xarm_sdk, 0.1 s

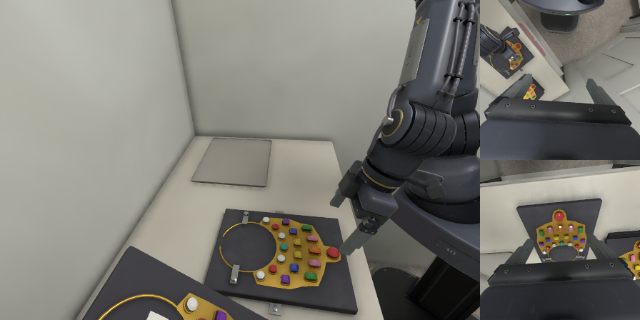R 370 -248 129, 19 -22 -96, 76 65 0, 110. L 376 31 466, 0 0 -100, 0 100 0, 110. Base. Camera 722 -117 518, -50 -65 -57, -77 64 -5
right.set_servo_cartesian([369.8, -248.1, 128.7, -179.8, 17.1, 130.9])
right.set_gripper_position(850)
left.set_servo_cartesian([376.1, 31.1, 466.3, 180.0, -0.1, 180.0])
left.set_gripper_position(850)
base.move(0.0, 0.0, 0.0)

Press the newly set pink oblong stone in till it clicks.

finish()
